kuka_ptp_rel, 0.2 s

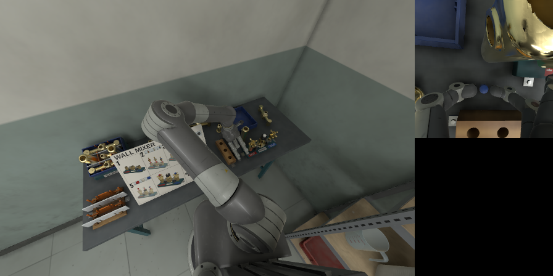R joints -46 65 -61 113 50 52 97, 548 -83 7, -1 -25 -97, -93 -35 10, 24, tips 0 -25 158, 30 124 157, 0 22 161, -30 124 157. Torso joints 810. Camera 13 147 821, 59 -8 -80, -13 -99 0

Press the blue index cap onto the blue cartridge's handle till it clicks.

GRIP(15.8)
SET_thumb({thumb_x 0.0, thumb_y 1.3, thumb_z -0.3})
SET_middle({middle_x 0.0, middle_y -2.3, middle_z -0.5})
